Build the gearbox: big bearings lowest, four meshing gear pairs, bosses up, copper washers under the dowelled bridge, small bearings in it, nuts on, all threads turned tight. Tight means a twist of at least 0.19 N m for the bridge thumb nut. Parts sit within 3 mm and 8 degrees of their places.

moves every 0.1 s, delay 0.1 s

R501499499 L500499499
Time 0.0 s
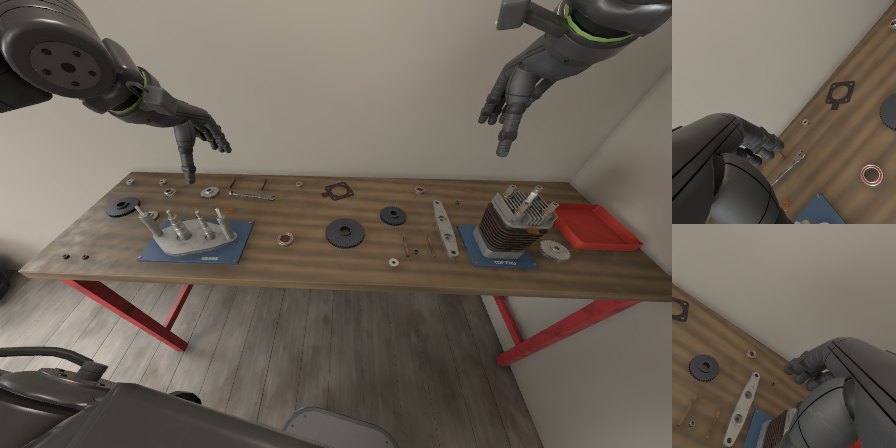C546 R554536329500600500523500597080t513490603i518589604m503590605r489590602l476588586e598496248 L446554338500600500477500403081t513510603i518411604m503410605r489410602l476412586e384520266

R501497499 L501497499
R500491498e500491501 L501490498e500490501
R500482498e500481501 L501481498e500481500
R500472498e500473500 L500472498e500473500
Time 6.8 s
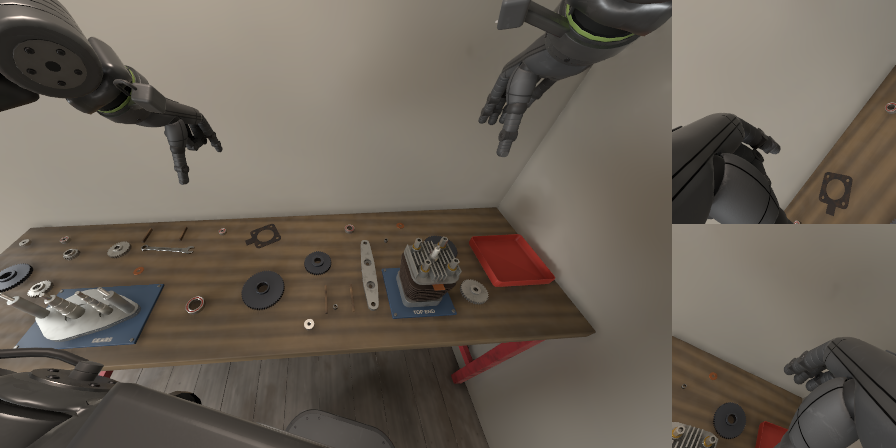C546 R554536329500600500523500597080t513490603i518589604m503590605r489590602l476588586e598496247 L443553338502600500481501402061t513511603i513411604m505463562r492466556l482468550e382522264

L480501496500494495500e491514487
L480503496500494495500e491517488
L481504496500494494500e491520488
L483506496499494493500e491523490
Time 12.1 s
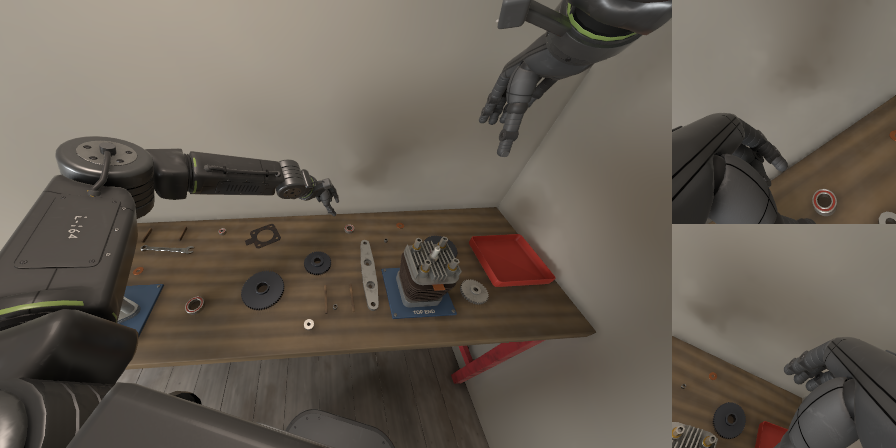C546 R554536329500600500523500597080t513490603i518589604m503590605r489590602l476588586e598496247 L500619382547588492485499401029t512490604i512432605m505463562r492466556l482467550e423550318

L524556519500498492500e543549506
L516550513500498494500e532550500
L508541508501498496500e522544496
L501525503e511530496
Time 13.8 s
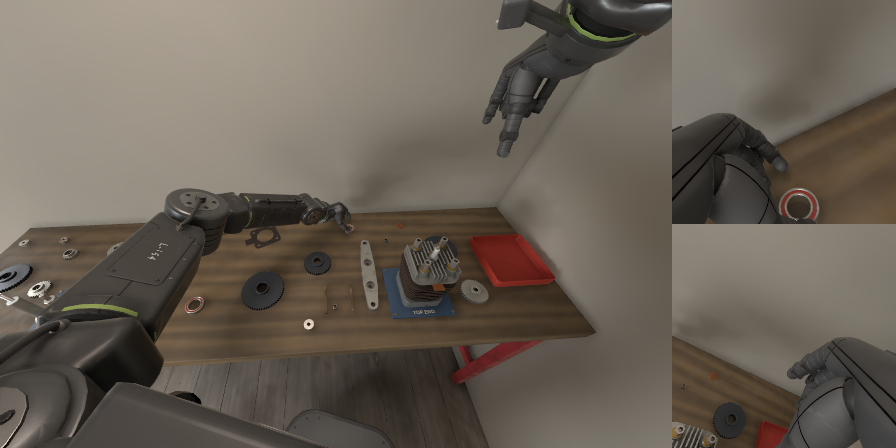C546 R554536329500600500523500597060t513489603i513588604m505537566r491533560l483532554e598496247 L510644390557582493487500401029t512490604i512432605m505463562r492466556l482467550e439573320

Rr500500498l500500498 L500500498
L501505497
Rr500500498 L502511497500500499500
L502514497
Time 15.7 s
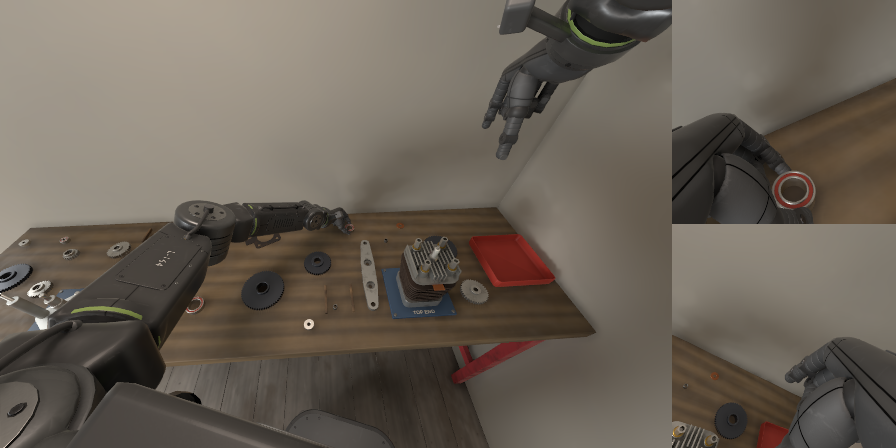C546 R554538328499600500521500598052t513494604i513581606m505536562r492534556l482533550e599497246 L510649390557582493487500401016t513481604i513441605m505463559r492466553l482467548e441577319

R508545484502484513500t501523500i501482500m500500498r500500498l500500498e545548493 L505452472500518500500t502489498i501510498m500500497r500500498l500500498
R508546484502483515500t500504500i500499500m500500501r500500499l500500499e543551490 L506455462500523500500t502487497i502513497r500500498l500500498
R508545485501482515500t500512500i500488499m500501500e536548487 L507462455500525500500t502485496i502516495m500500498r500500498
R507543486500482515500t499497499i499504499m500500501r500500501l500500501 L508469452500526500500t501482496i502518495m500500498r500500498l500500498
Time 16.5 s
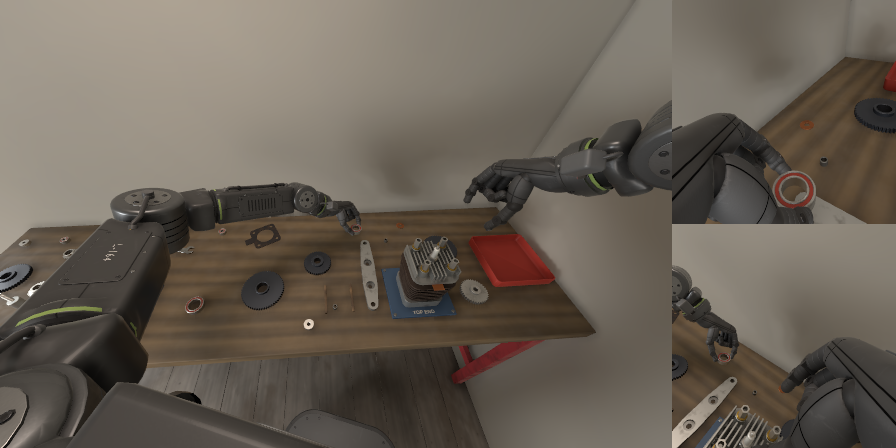C546 R558566320468595495483500599034t513507604i513572605m505536562r492534556l482533550e623526239 L514627367548582469446500416016t513481604i513441605m505463554r492466548l482466544e423569317

R507546487496482514500 L508485451499525500500e497501499
R508548487495482514500 L508487451499525500500e499503499
R507546487495484513500 L509488450500525499500e499502499
R506540488496487510500 L509488448500525499500
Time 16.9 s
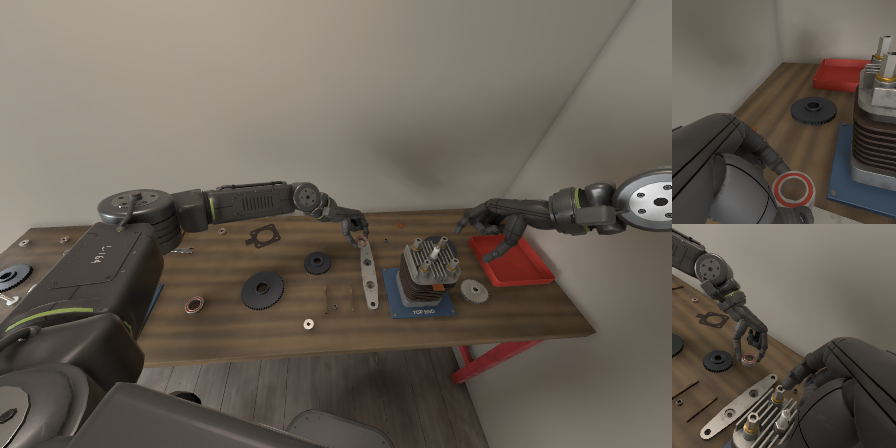C546 R560582315455588482463500593037t513506604i513574605m505536562r492534556l482533550e627539237 L516622351537582457425500434016t513481604i512441605m505462553r492465547l482465543e421569316

R504529491497491507500 L509488446500525500500
R502516494 L510488443499525500500
R500506497 L509490445499523500500
L508492451499519500500
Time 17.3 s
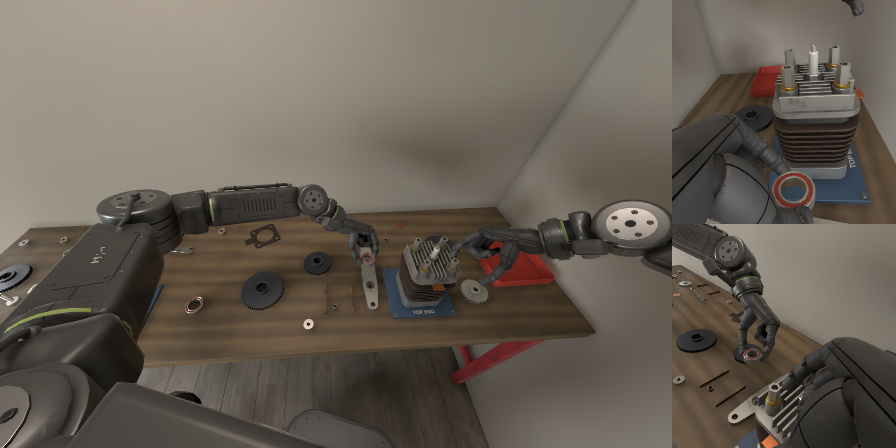C546 R562593312449582472452500588037t513506604i513574605m505536562r492534556l482533550e627545237 L519618333524582449409500458016t513481604i512441605m505462553r492465547l482465543e421569316

L505494464500514500500
L503496479
hold
hold
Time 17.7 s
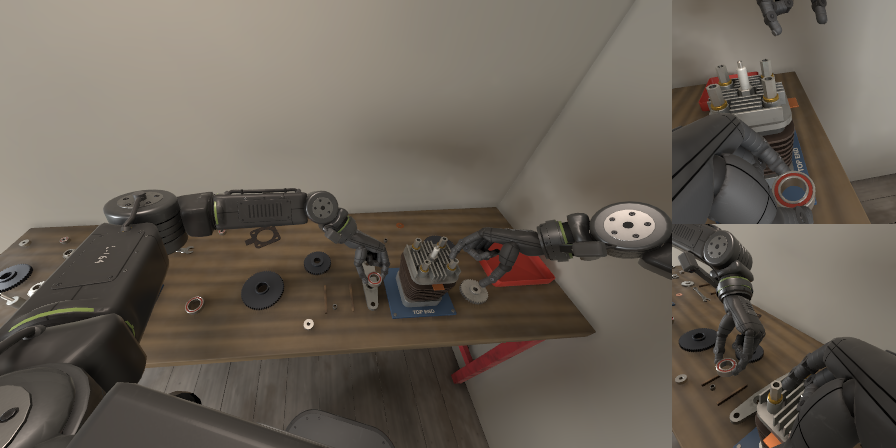C546 R562593312449582472451500587037t513506604i513574605m505536562r492534556l482533550e627546238 L521616320514582445403500475016t513481604i512441605m505462553r492465547l482465543e423570317

hold
hold
L499499499
R498499498
L498499499
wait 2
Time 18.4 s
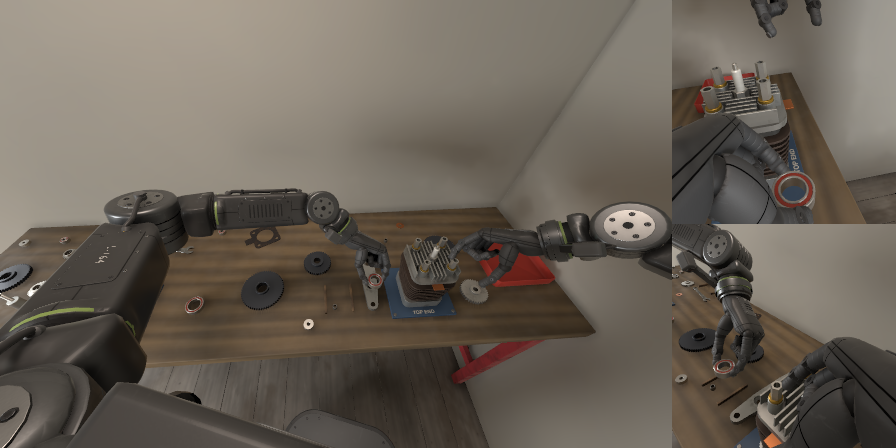C546 R562593312450582472451500587037t513506604i513574605m505536562r492534556l482533550e627546238 L521616319513582445403500476016t513481604i512441605m505462553r492465547l482465543e423570317

hold
R499499499
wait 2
B500504501
B499511503
B499519506
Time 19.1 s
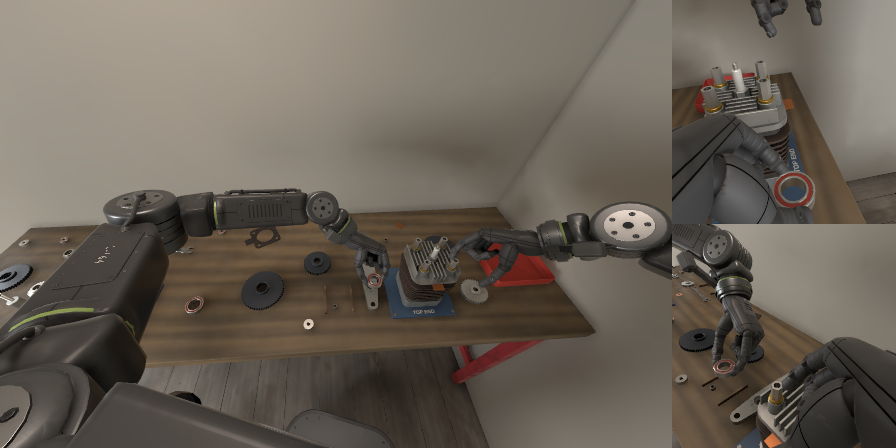C546 R562593312449582472451500587037t513506604i513574605m505536562r492534556l482533550e627546238 L521616319513582445403499476016t513481604i512441605m505462553r492465547l482465543e422570317

B498527509
B498535511
Lt500486497i502516496r499499499 B497543513
Lt500491499i502510498 B497549515
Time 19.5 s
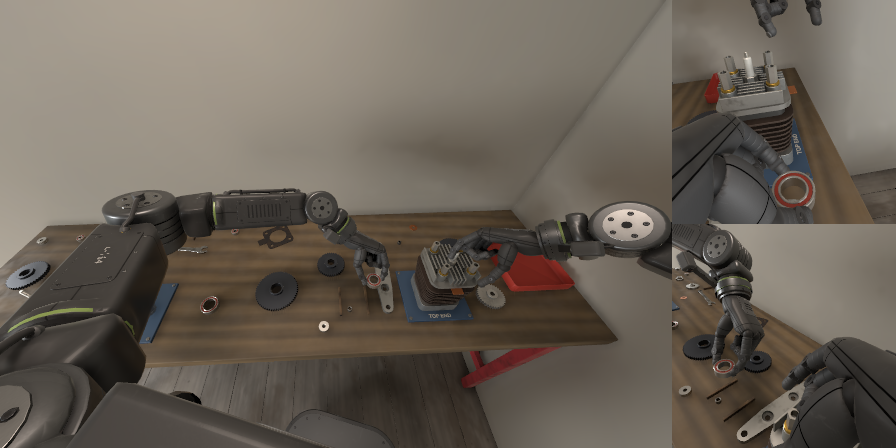C546 R561593312449582472451500587037t513506604i513574605m505536562r492534556l482533550e626545238 L520616319513582445403499476016t513481604i512441605m505462553r492465547l482465543e421570316

B496555518
Lt500490498 B496560519
B495565520
L498499500500500499500 B495569521
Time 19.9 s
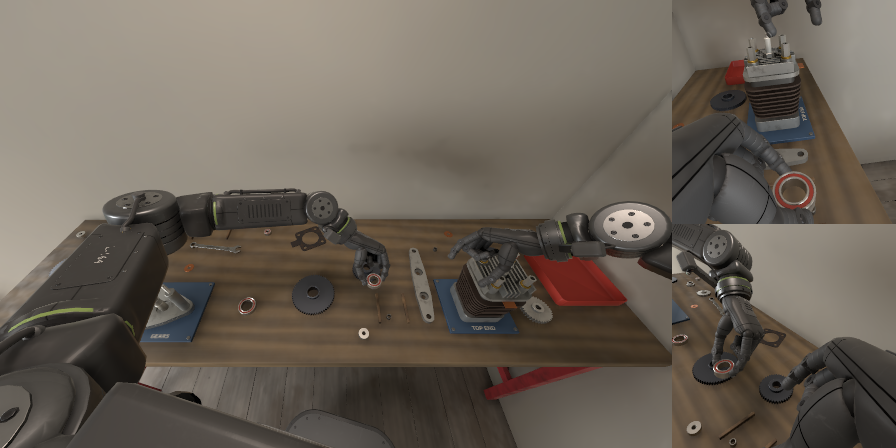C546 R561593312449582472451500587037t513506604i513574605m505536562r492534556l482533550e627545238 L521616319513582445403499476018t512482605i513441605m505462553r491464547l482465543e422570316

B494572523
B494574524
B494575524
Lt502490498 B494575524
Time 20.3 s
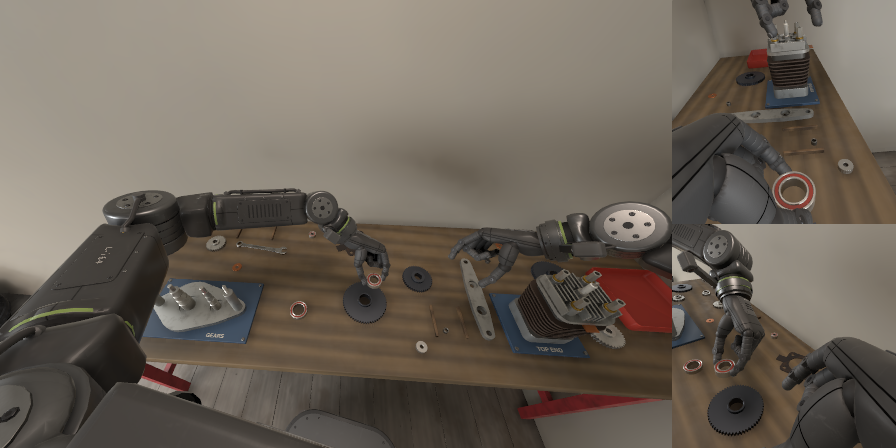C546 R562593311450582472451500587037t513506604i513574605m505536562r492534556l482533550e627546237 L521616319514582445403500476018t512482605i513441605m505462553r491464547l482465543e422570316

B494575523
B495573523
B495571522
B495568522
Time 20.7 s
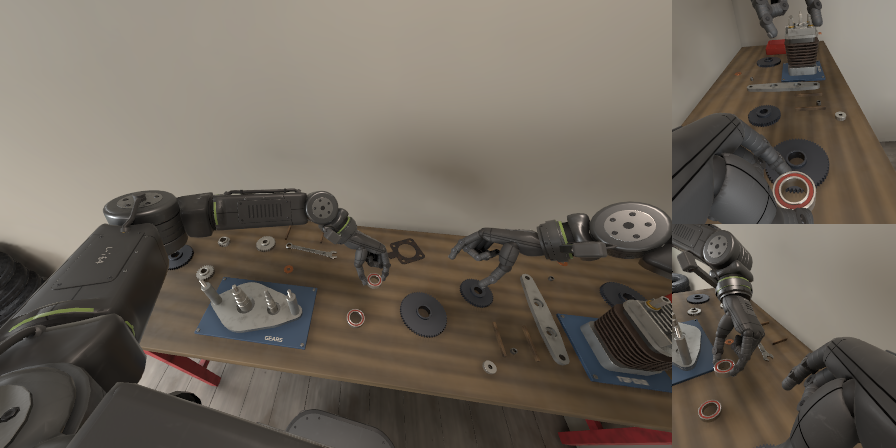C546 R562593311450582472451500587037t513506604i513574605m505536562r492534556l482533550e628546237 L521616319514582445403500476018t513482605i513441605m505462553r491464547l482465543e423570316

B495564520
B496558518
B496553516
B497547515
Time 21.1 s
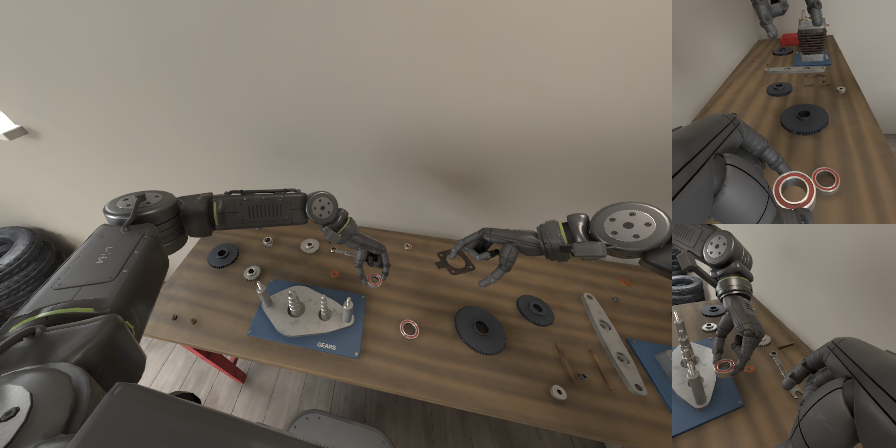C546 R562593311450582472451500587037t513506604i513574605m505536562r492534556l482533550e628546237 L521616319514582445403500476018t513482605i513441605m505462553r491464547l482465543e423570316

B497540513
B498533511
B498525508
B499517505
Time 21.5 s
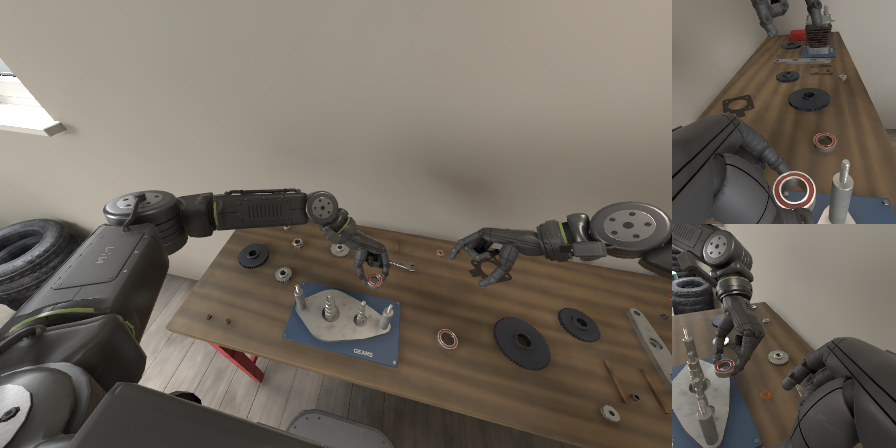C546 R562593311450582472451500587037t513506604i513574605m505536562r492534556l482533550e628546237 L521616319514582444403500476018t513482605i513441605m505462553r491464547l482465543e423570316

B500509502
hold
Lt502490498i500510498
hold
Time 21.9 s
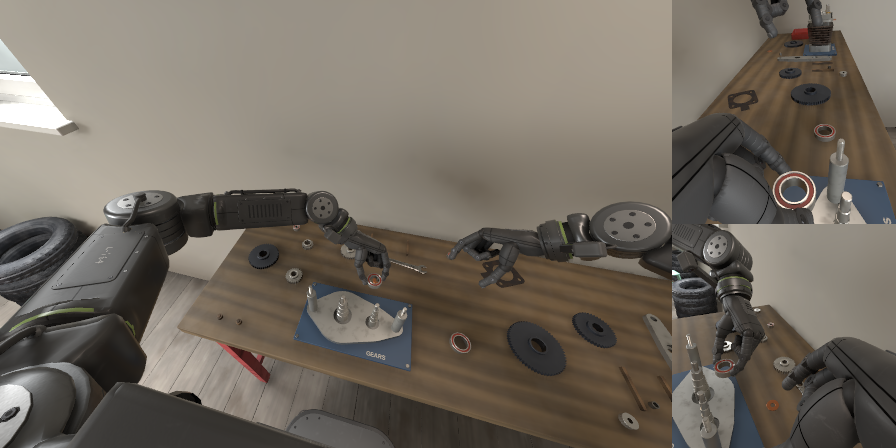C546 R562593312450582472451500587037t513506604i513574605m505536562r492534556l482533550e628546238 L521616320514582445403500476018t513482605i513441605m505462553r491464547l482465543e423570316

hold
hold
hold
hold
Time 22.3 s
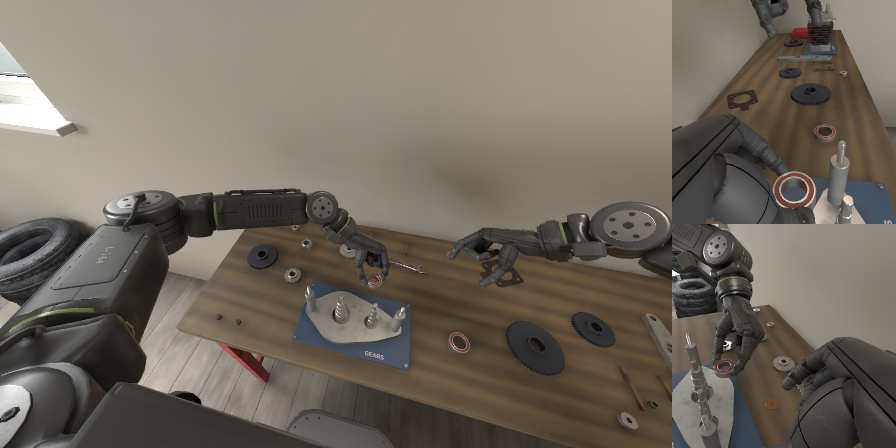C546 R562593312450582472451500587037t513506604i513574605m505536562r492534556l482533550e627546238 L521616320514582445403500476018t514482605i512441605m505462553r491464547l482465543e422570316

hold
R502509495
R505520492
R510536486
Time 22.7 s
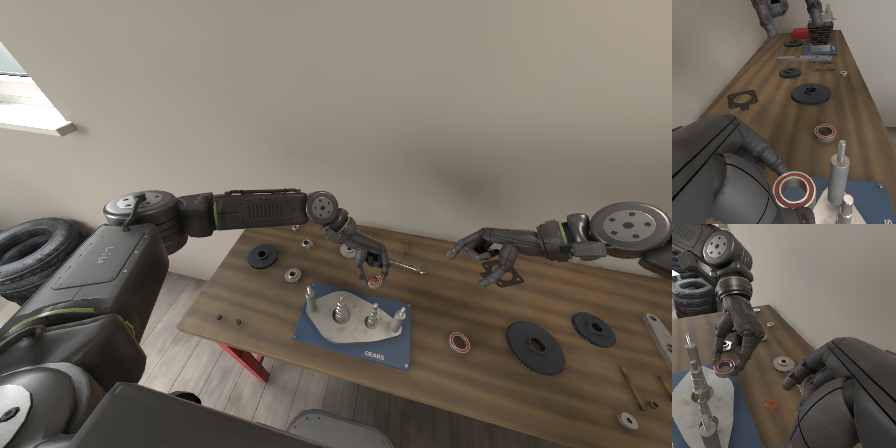C546 R562594311450582472451500587037t513506604i513574605m505536562r492534556l482533550e627546237 L521616320514582445403500476018t514482605i512441605m505462553r491464547l482465543e422570316

R513547483
R516555480
R516558479
R517559479e501516494
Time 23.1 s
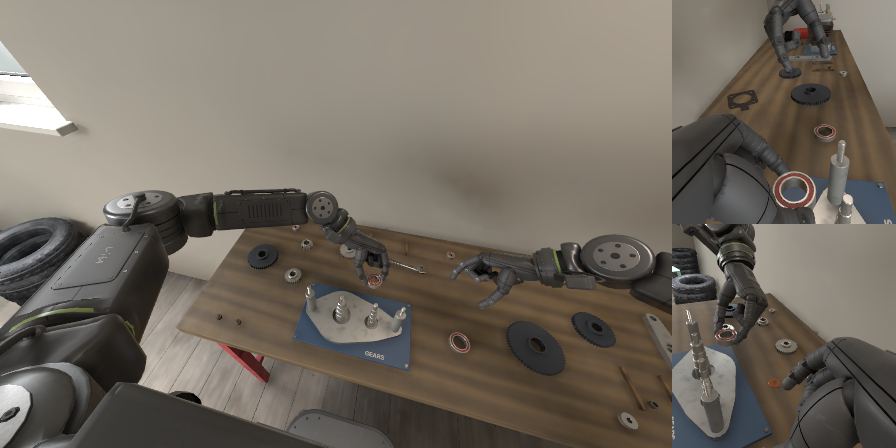C546 R566608307449582472451500587037t513506604i513574605m505536562r492534556l482533550e628551234 L521616320514582445403500476018t514482605i512441605m505462553r491464547l482465543e422570316

R516559480e500514498 Lt500490498i502510498
R515559482e499517501
R513558483e498522503
R509551487e497523506
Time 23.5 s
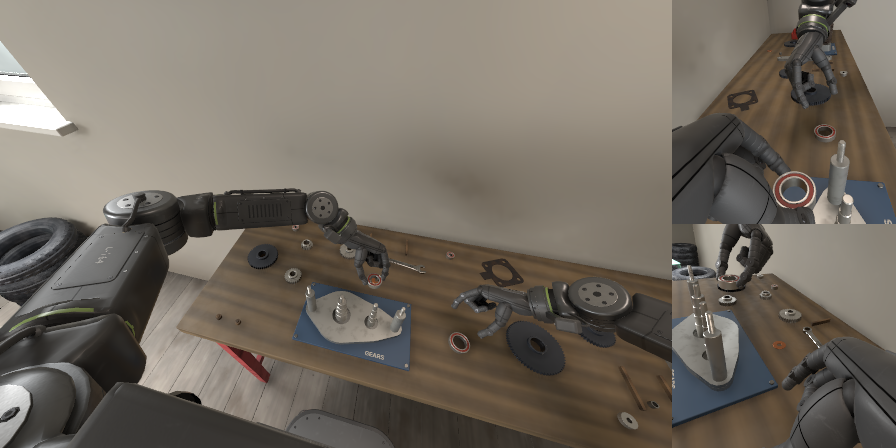C546 R572628300449582472452500587037t513506604i513574605m505536562r492534556l482533550e629557232 L521616320514582445403500476018t514482605i512441605m505462553r491464547l482465543e422570316

R505540492
R501524496
hold
hold
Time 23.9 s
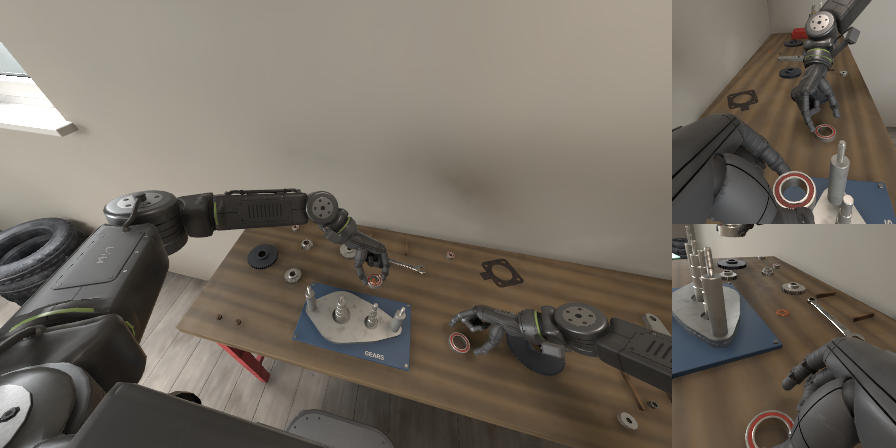C546 R574643297449582472451500587037t513506604i513574605m505536562r492534556l482533550e628564234 L521616320514582445403500476018t513482605i513441605m505462553r491464547l482465543e422570316

hold
hold
hold
R499505499
R499511499
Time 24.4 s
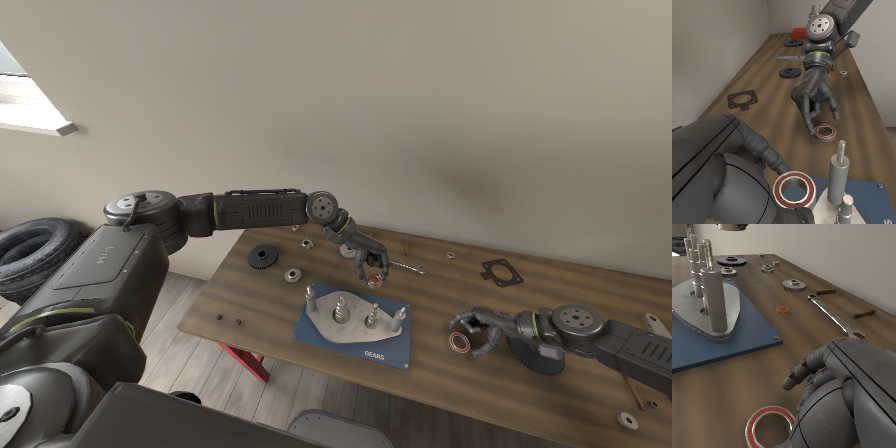C546 R574644297450582472451500587037t513506604i513574605m505536562r492534556l482533550e628564234 L521616320514582445403500476018t513482605i513441605m505462553r491464547l482465543e422570316

R499515499
R500514500t500504500i500498500
R500510499t500506500i500496500
R499506500t500506500i500496500
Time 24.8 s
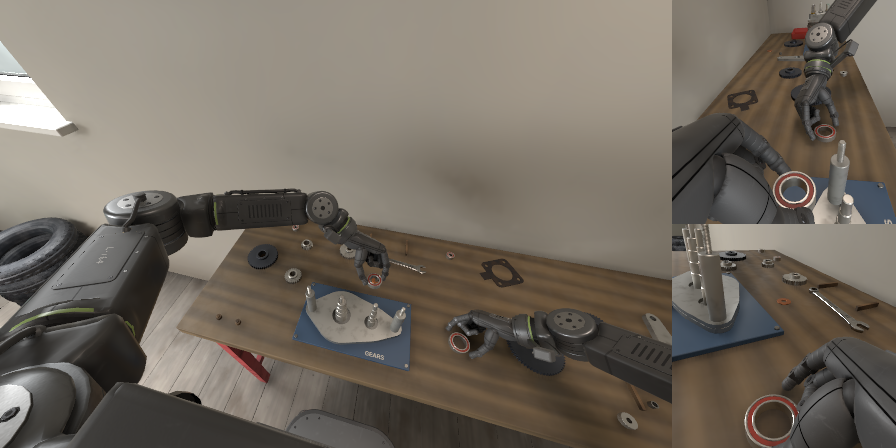C546 R574649297450582472451500587035t513507604i513573605m505536562r492534556l482533550e627566235 L521616320514582445403500476018t513482605i513441605m505462553r491464547l482465543e422570316

Rt500505500i500496500
Rt500504500i500495500
hold
Rt499500500i500495500
Rt500508499i501491499m500500499r500500499l501500499
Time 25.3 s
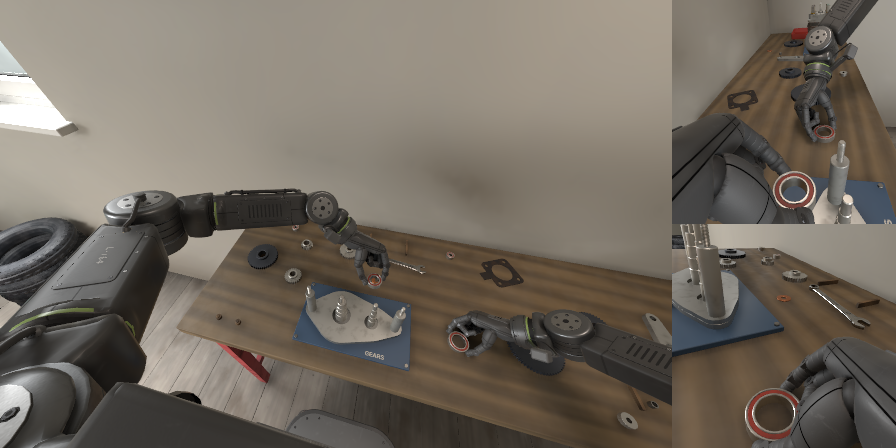C546 R574650297450582472451500587027t513512604i513568606m505536562r492534556l482533550e627568236 L521616320514582445403500476018t513482605i513441605m505462553r491464547l482465543e422570316

Rt501519497i502482497m500500497r500500497l501500498
Rt502528493i503475493
Rm500500497l501500498
R500495499t501525494i502476494m500500497r500500498l501500498 L499498495
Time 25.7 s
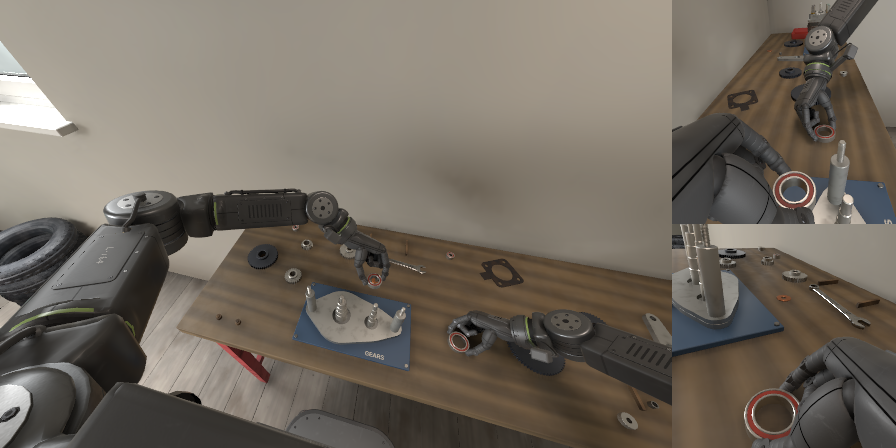C546 R574650297450582472451500587024t513514604i513565605m505536560r492534553l482533548e627567236 L521616320514582445403500476018t513482605i513441605m505462553r491464547l482465543e422570316

R499487499t501516497i501485497r500500498 L499495489
R494474500500497500500t501513498i501488498m500500497r500500498l500500498 L500493479
R485460503500493500500r500500498l500500498 L501492468
R473451507500488500500t502515498i502486498m500500498r500500498 L501498467500501500500
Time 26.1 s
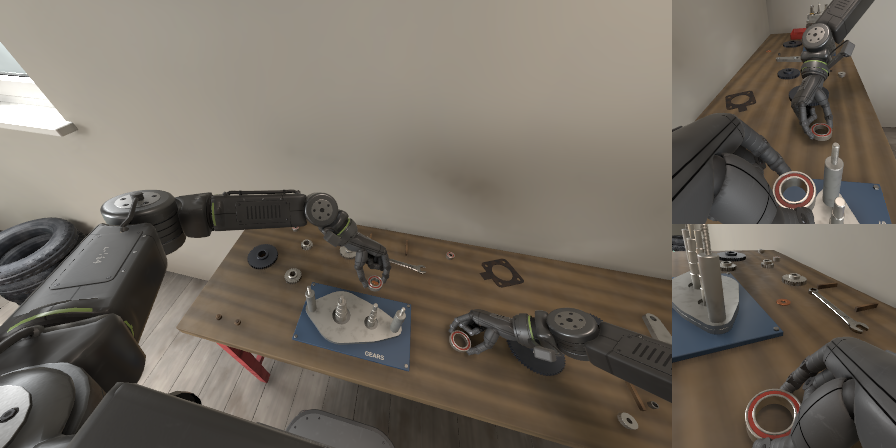C546 R574647297450582472451500587025t512514604i512566605m505536557r492533551l483533546e627566235 L521615317514582445403500476018t513482605i513441605m505462553r491464547l482465543e421569316

R463449510500484499500t502518497i502483497m500500498r500500498l500500498 L500508476t499489498i501512497
R455452512500481499500t502521496i502480496r500501498 L499513488t500487497i502514496
R450455513500480500500t502523495i502478495m500501498l500501499e491486540 Lt500490498i502510497
R453460512500483500500t502525493i502475493e489487540
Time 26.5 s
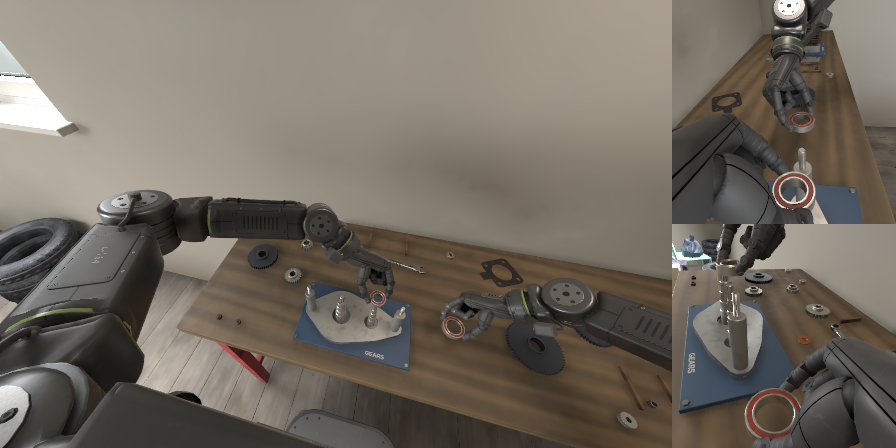C546 R564630300456582464437500578024t513514605i513566605m505536554r492533549l482533544e627561240 L522616308513582444403500477017t512482605i512441605m505462553r491464547l482465543e421570316

R460467510500487500500t503528492i503472492r500501499e489488535 Li501510498
R472477506500492500500l500501499e492493523
Re495497513
R494495500t502527492r499501499
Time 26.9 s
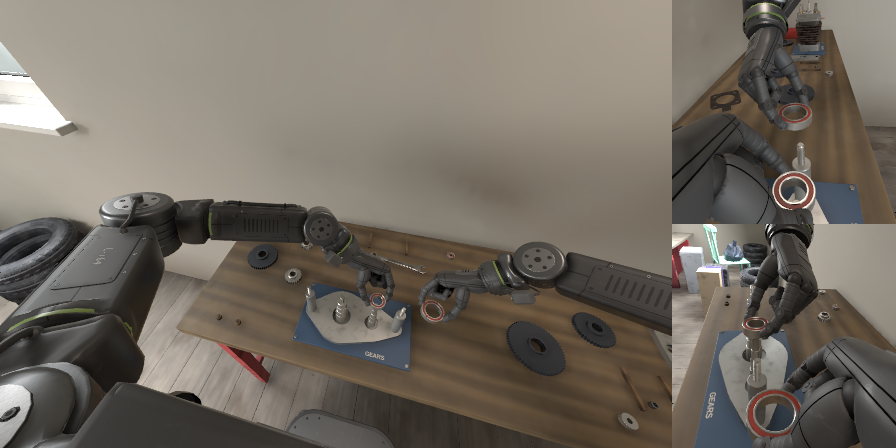C546 R550619303463582457425501566024t513515605i512566605m505537553r492535548l482534543e624556251 L522617308513582444403500477018t512482605i513441605m505462553r491464547l482465543e421570315

hold
R499499499500500501500
hold
hold
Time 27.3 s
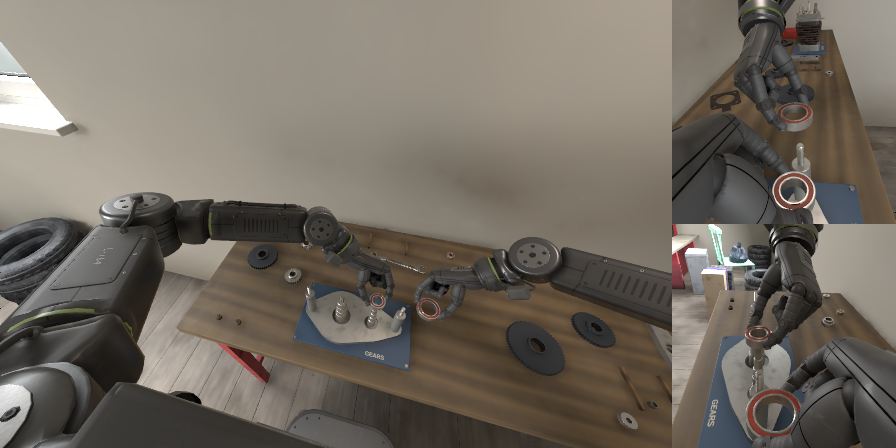C546 R549618304463582457424500565024t513515604i512566605m505537553r491535547l482535543e623556252 L522617308513582444403500477018t512482605i513441605m505462553r491464547l482465543e421570316

L499502499
L499506498
L499514498
L499521498
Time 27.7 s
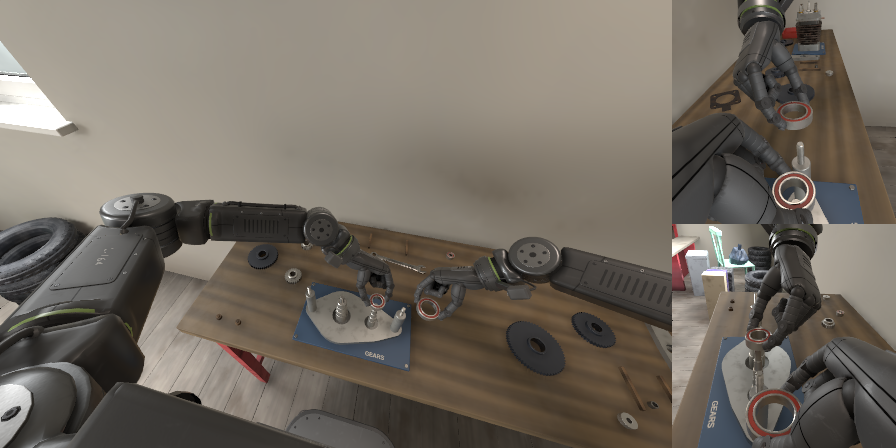C546 R549618304463582457424500565024t513515604i512566605m505537553r491536547l482535543e623556252 L522618308513582444403500477018t512482605i513441605m505462553r491464547l482465543e421571315

L499528499t502490498e504513498
L499531499e505514498
L500532500e506516497
L499532499t501488498i501512497e506518496
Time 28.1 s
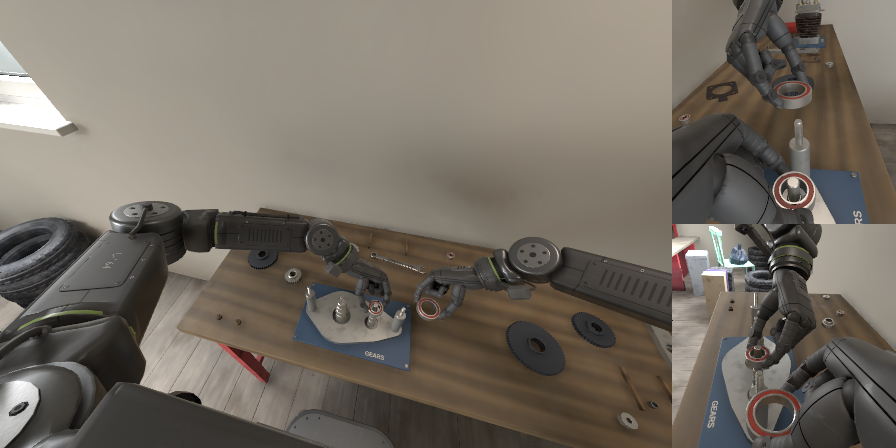C546 R549618304463582457424500565024t513515604i512566605m505537553r491536547l482535543e623556252 L522627308513582444403500477018t513482605i513441605m505462553r491464547l482465543e422575315

L499532499t501489498i501511497e506518496
L499532499t501486497i502513496e505518495
L500529499t501489497i502511497e506516496
L500523499e506513496
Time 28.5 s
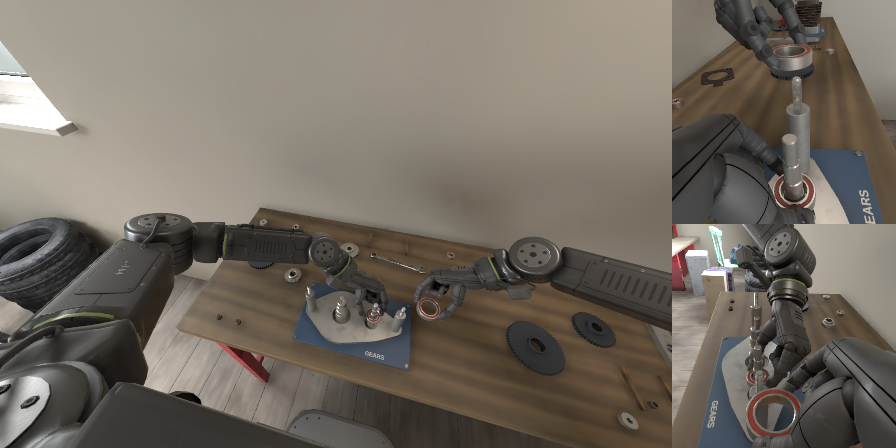C546 R549618304463582457424500565024t513515604i512566605m505537553r491536547l482535543e623556252 L522638308513582444403500477017t513482605i512442605m505462553r491464547l482465543e424581313

L499515499t500486497i501512497e504509497
L499508499t500483496i502514496e502505498
Lt499481495i502516495e501502500
Lt500482495i503517495
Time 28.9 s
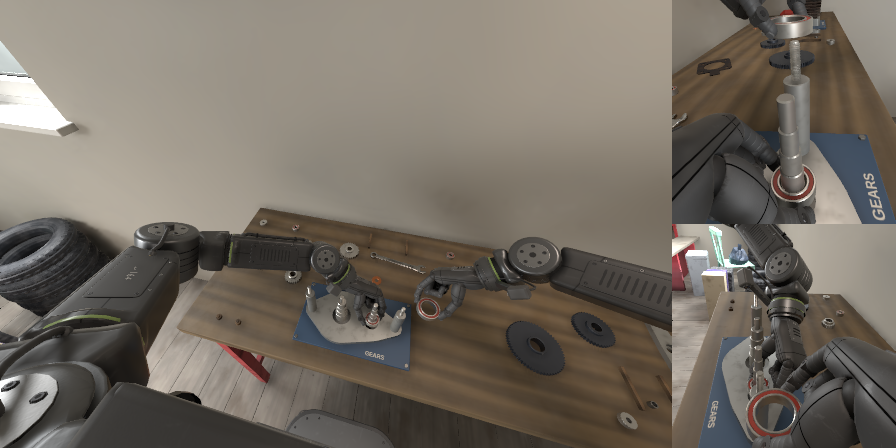C546 R549618304463582457424500565024t513515604i512566605m505537553r491536547l482535543e623556252 L522644308513582444403500477014t514480604i513444604m505462553r491464547l482465543e425584312

Lt501481494i503517494
hold
L500495499t501480494i502516494
L500490499
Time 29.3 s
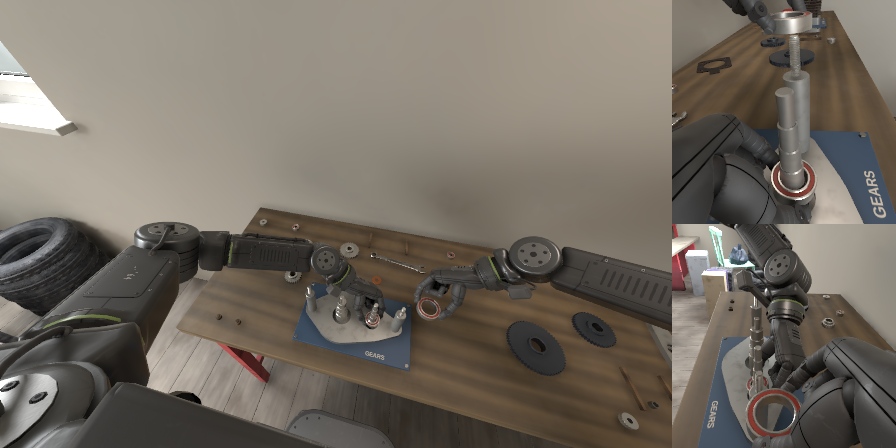C546 R549617304463582457424500565024t513515604i512566605m505537553r491536547l482535543e623556252 L522644308513582444403500477010t513478604i514448604m505462553r491464547l482465543e425584312

L500479499t502480494
L500466500
L500452499t506478493i503517494
Rt501527492r500501500 L499442498t506483494i503516494e492469508
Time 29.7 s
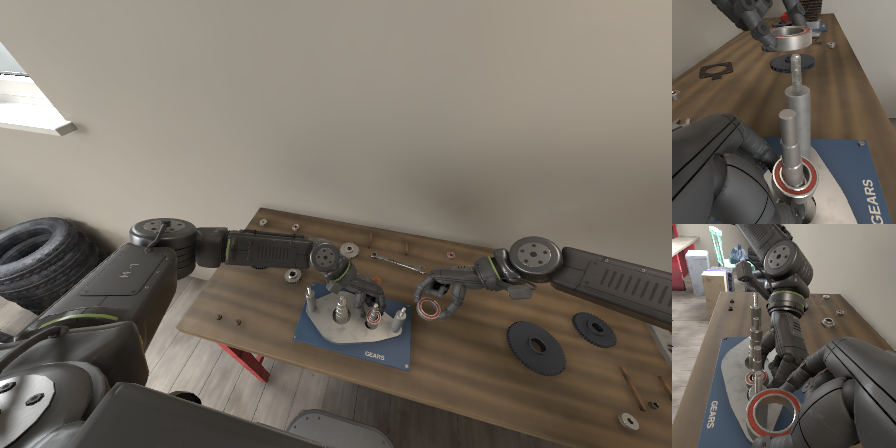C546 R549617303463582456424500565024t513515604i512566605m505537553r491536547l482535543e623556252 L522639308513582444403500477005t510473603i513450603m505462553r491464547l482465543e424581313

L499444497e493470507
L499459496t507486495i502515494e494479504
L499478495t504489496e498490502
L499490494t504489496
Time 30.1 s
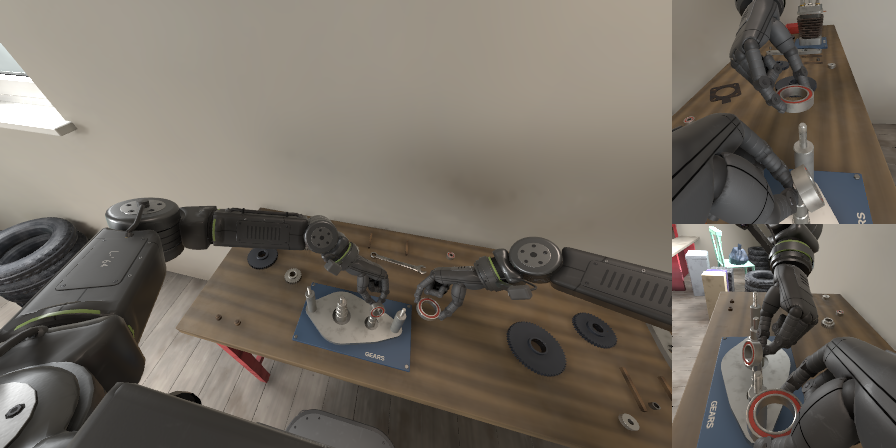C547 R549618303463582456424500565024t512515604i512566605m505537553r491536547l482535543e623556251 L521622308514582445403500476000t510465601i514455602m505462553r491464547l482465543e421572314

Lt503489496i502510496
Lt503488495i502511495
Lt502506504i499492504m500501510r500502509l501502507
Lt502503503i498495503
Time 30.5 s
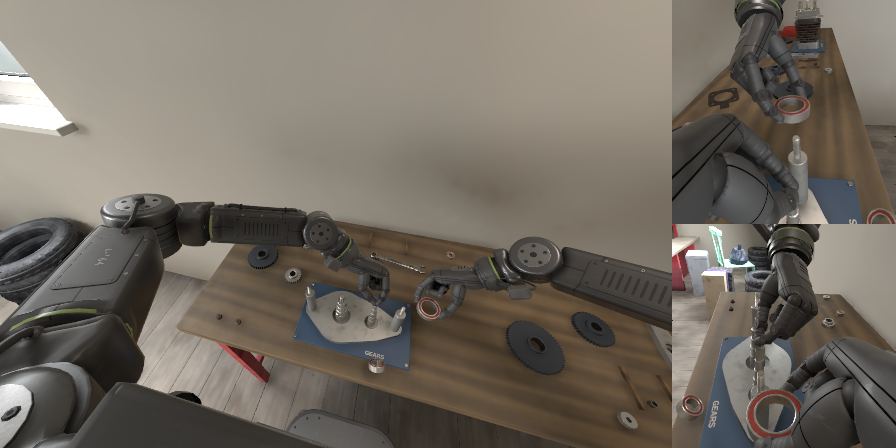C546 R549618304463582457424500565024t512515604i512566605m505537553r491536547l482535543e623556252 L521620308513582445403500477000t511464601i516458602m505462553r491464547l482465543e421571316

L499500499500500499500t501502503i497497503
Lt500497501i499503501l500500502
Lt500496501i500505500
Lt501494498i501508497
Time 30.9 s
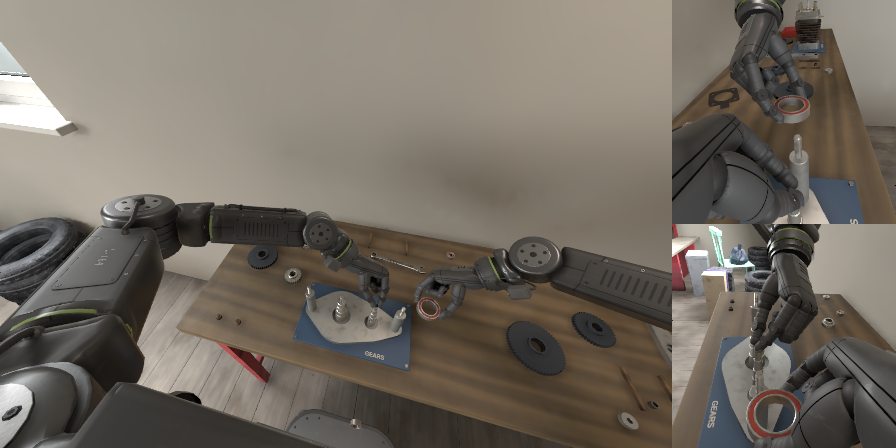C546 R549618304463582457424500565024t512515604i512566605m505537553r491536547l482535543e623556252 L521620307514582444403501477000t512466605i514453606m505463562r491466555l482467550e421571315

Lt502484494i503517493m500500498r500500498l500500498
Lt501490496i502510496m500500497l501500498
R498496499 L499497499t501492498i501508498
R495488500 L499488499t501503499i500497500m500501500l501500500
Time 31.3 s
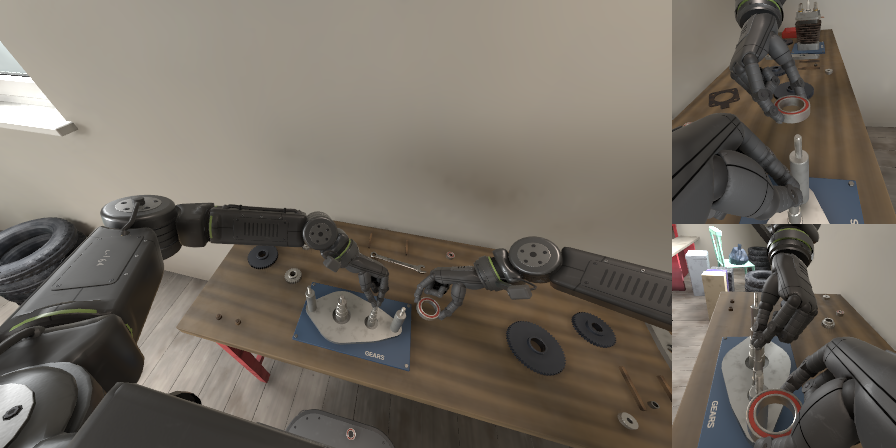C546 R549618304463582457424500565024t512515604i512566605m505537553r491536547l482535543e623556252 L521620307514582444403501477000t512464605i514457605m505463561r491466554l482467549e420571315

R486479501 L494480498t500517500i499483501m500500502r500500501l500500501
R470474504 L477474497500498500500t500525500i499476500r500500502
R454476507 L458475495500496500500i499479500l500500501
R442482510e477486542 L441481495500494500500m500500501l500500501
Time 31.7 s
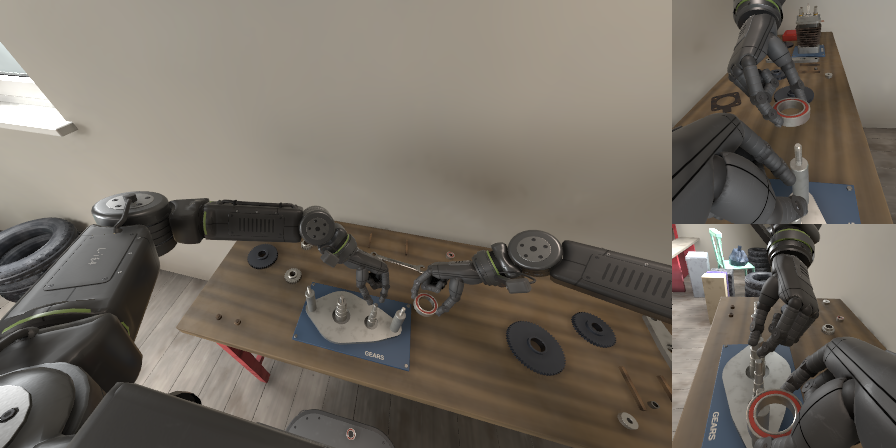C546 R545612304463582456424500565024t511515604i512566605m505537553r491536547l482535543e622554254 L519615307514582444403501476011t512477605i513443606m505464562r491466555l482467549e417569315

R436489511e472486547 L432488494500494500500
R434496511e465489550 L428494493499494500500
R435502511t504527492e461493549 L428497492499493501500t501500500
R438510510e457498547 L428500492499493501500
